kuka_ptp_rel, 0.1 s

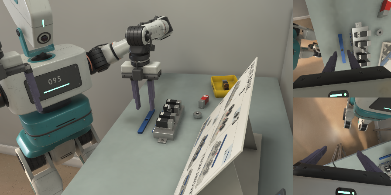R joints 155 40 -116 102 -40 100 -124, 340 -190 193, 0 0 -100, 0 100 0, 128. L joints 123 50 -99 110 115 -98 2, 395 217 67, 0 0 -100, 85 53 0, 42. Torso joints 197. Base. Camera 1043 -260 532, -70 53 -47, 64 76 -9

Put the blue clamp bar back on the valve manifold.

L: PTP_REL {A1 0.01, A2 0.10, A3 0.00, A4 0.12, A5 0.00, A6 -0.01, A7 0.02}
